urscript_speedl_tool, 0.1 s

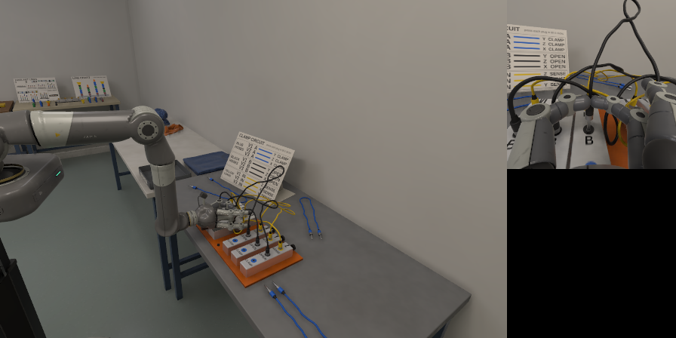R -59 646 1035, 88 2 47, 47 0 -88, 0, tips 0 -14 158, 30 95 176, 0 8 161, -30 94 176. Base. Camera 1619, 1 41 91, 100 -3 0

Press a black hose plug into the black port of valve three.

speedl(in_tool([0.007, -0.002, -0.031, 0.00, 0.00, 0.00]), a=5)
rq_move(255)
set_thumb([0.000, 0.000, 0.000])
set_index([0.000, 0.000, 0.000])
set_middle([0.000, 0.000, 0.000])
set_ring([0.000, 0.000, 0.000])
set_base([0.000, 0.000, 0.00])
